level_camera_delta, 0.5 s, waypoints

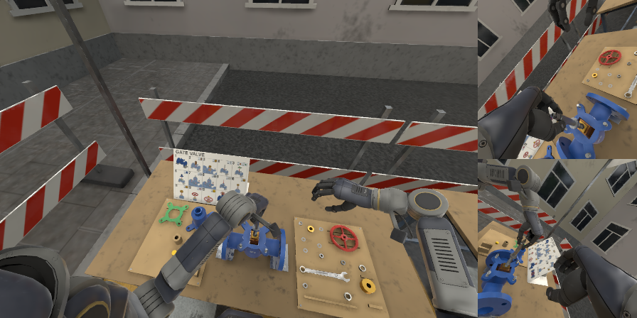R 270 517 321, -39 89 24, -75 -46 47, 40, tips 15 19 125, 21 74 126, 4 75 125, -12 75 122, -27 77 109. L 64 598 310, -1 100 0, -57 -1 -82, 2, tips 16 -34 124, 18 -59 126, 6 -43 68, -10 -40 61, -21 -40 55. Base. Camera 1641, 0 70 71, 100 0 0

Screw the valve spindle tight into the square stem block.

R501500501500500500499t500500500i500500500m500500500r500500500l500500500 L502501501500622499498t501481493i501521491m500499495r500500497l500499496 B500500500
